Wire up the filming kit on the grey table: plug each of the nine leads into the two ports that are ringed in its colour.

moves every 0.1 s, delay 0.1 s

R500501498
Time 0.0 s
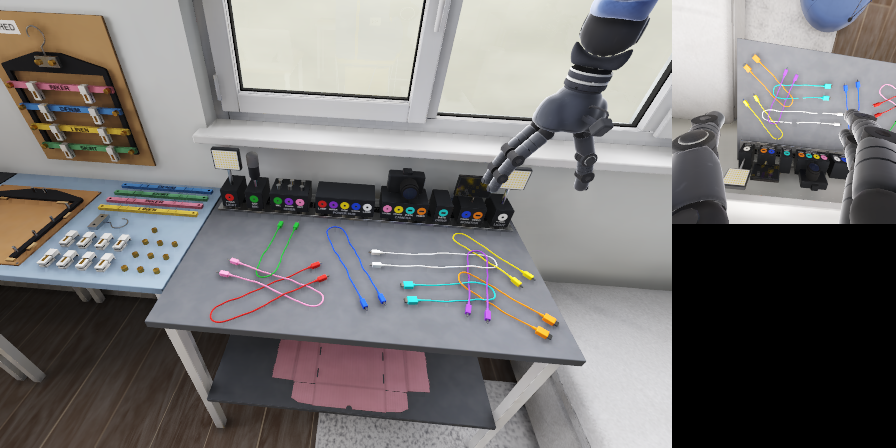C539 R600583389499600500400499501152t500408677i515590678m485590678e667480292 E500539

hold
hold
hold
hold
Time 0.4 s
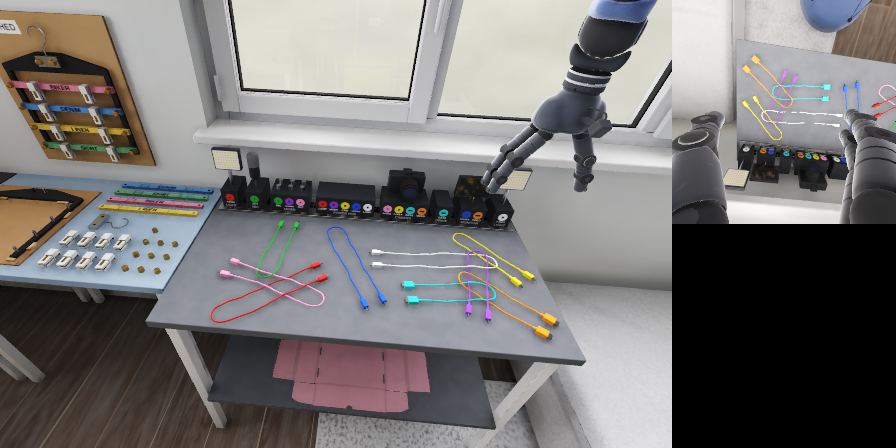C539 R600583388499600500400499501152t500408677i515590678m485590678e667480293 E500539

hold
R502500499
hold
hold
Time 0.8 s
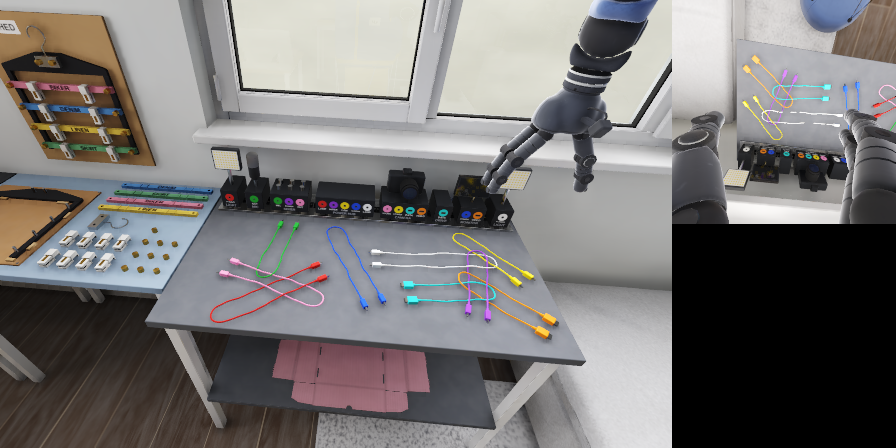C539 R600583388499600500400499501152t500408677i515590678m485590678e667480293 E500539

R502499500t500501500i500499500m500499500
R502495500t500509500i500491500m500491500
R502491500t500512500i500488500m500488500
R502492500t500511499i500489499m500489499
Rt500508499i500490499m500490499
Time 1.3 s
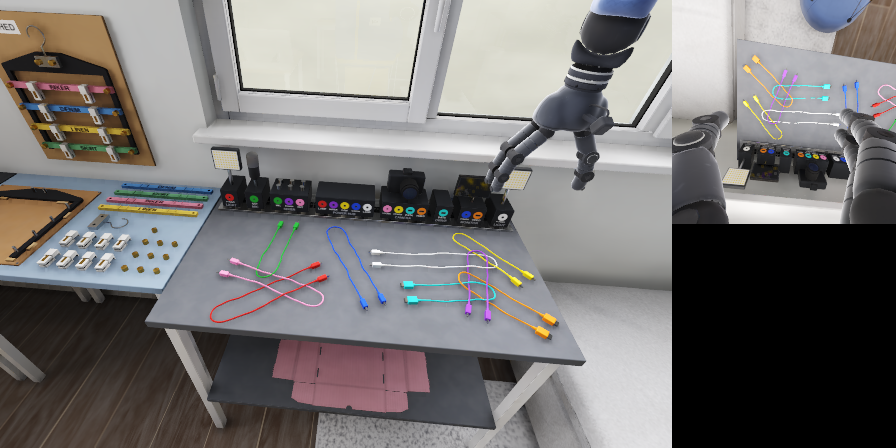C539 R600581388499600500400499501142t500417677i515581679m485581679e667479292 E500539

R503500500t500506500i500489500m500489500
Rt500506500i500488500m500488500
Rt500506500i500488500m500488500
Rt500507500i500488500m500488500
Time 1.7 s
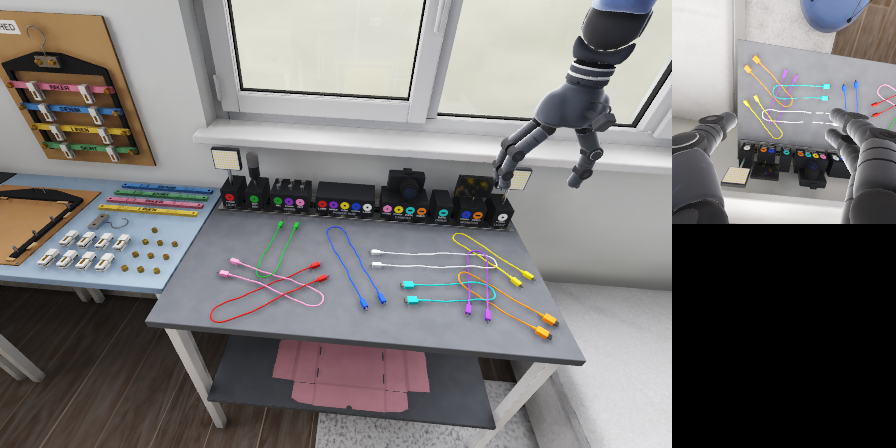C539 R600580388499600500400499501122t500425677i515570678m485570678e666479292 E500539

R503500499t500508500i500488500m500488500
R504500499t500509500i500488500m500488500
Rt500509500i500488497m500488497
R504499500t500509500i500488491m500488491
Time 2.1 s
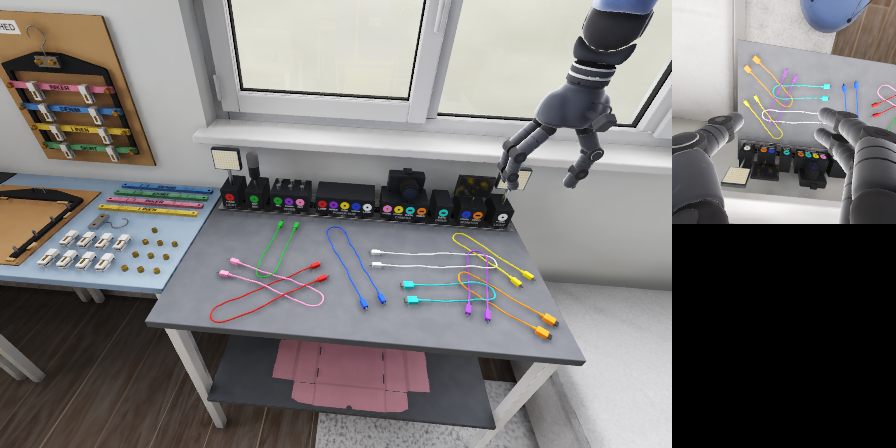C539 R600581388499600500400499501095t500436677i515553678m485553678e667479291 E500539

Rt500510500i500487485m500487485
Rt500510500i500488486m500488486
Rt500511495i500489491m500489491
R502500500t500512489i500490497m500490497
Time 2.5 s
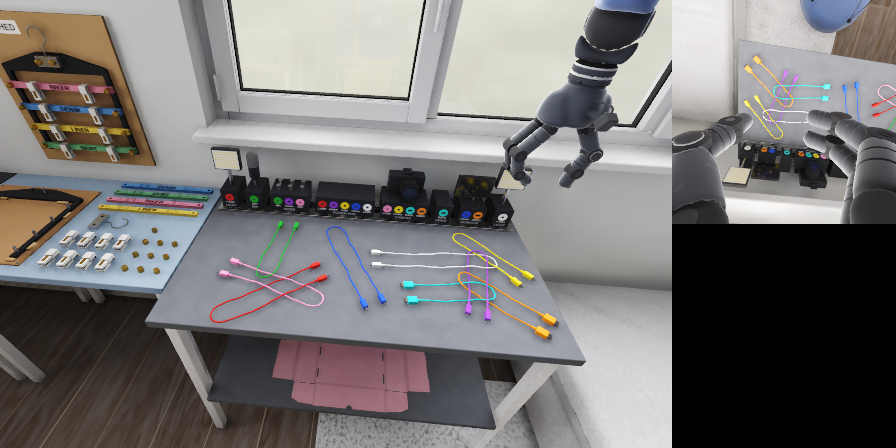C539 R601580388499600500400499501065t500448677i515535664m485535664e667479291 E500539

R502498500t500512485i500494499m500494499
R502493500t500512487i500495500m500495500e472476520
R502488500t500509493e472470520
R502484500t500507497e472465520
